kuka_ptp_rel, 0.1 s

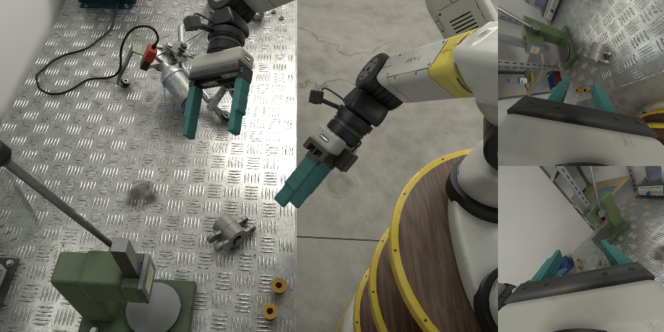R joints 17 33 2 86 58 83 89, 654 -90 248, 8 93 -36, 85 -25 -46, 90. L joints -33 25 20 122 -70 73 -130, 509 -16 150, 57 51 -65, -45 -46 -76, 50. Camera 544 435 848, 5 -60 -80, -100 -7 -2

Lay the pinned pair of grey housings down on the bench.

END
